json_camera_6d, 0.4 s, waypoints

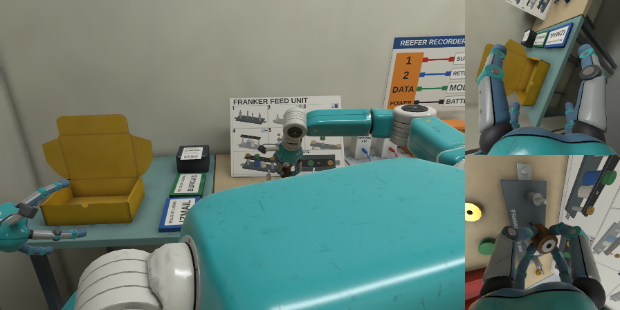R 179 47 1030, 1 63 77, 68 -57 46, 30, tips 0 -20 123, 22 0 123, 0 24 123, -21 0 123. L -355 126 617, 39 -1 92, 87 33 -36, 126, tips 0 73 123, 73 0 123, 0 -73 123, -73 0 123. Base. Camera 532, -3 -92 -40
{"right": {"position": [0.179, 0.047, 1.030], "rotation": [-0.737, -0.518, 0.435, 0.676, -0.574, 0.462], "gripper": 0.030, "thumb": [0.000, -0.020, 0.123], "index": [0.022, 0.000, 0.123], "middle": [0.000, 0.024, 0.123], "ring": [-0.021, 0.000, 0.123]}, "left": {"position": [-0.355, 0.126, 0.617], "rotation": [0.305, -0.943, -0.133, 0.870, 0.333, -0.363], "gripper": 0.126, "thumb": [0.000, 0.073, 0.123], "index": [0.073, 0.000, 0.123], "middle": [0.000, -0.073, 0.123], "ring": [-0.073, 0.000, 0.123]}, "base": [0.000, 0.000, 0.000]}

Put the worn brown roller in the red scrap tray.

{"right": {"position": [0.178, 0.010, 1.014], "rotation": [-0.736, -0.519, 0.435, 0.677, -0.575, 0.460], "gripper": 0.016, "thumb": [0.000, -0.009, 0.118], "index": [0.005, 0.000, 0.115], "middle": [0.000, 0.006, 0.116], "ring": [-0.005, 0.000, 0.115]}, "left": {"position": [-0.355, 0.126, 0.617], "rotation": [0.306, -0.942, -0.136, 0.869, 0.335, -0.364], "gripper": 0.126, "thumb": [0.000, 0.073, 0.123], "index": [0.073, 0.000, 0.123], "middle": [0.000, -0.073, 0.123], "ring": [-0.073, 0.000, 0.123]}, "base": [0.000, 0.000, 0.000]}
